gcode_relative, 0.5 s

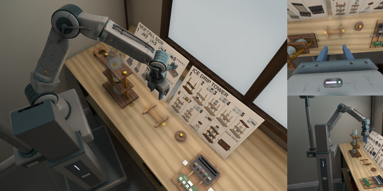R -120 -484 267, 0 0 -100, -97 -24 0, 50. Base. Camera -584 -202 1095, 49 -23 -84, -43 -90 -1

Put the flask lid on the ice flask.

G91 G1 X-72.5 Y-31.8 Z-88.0
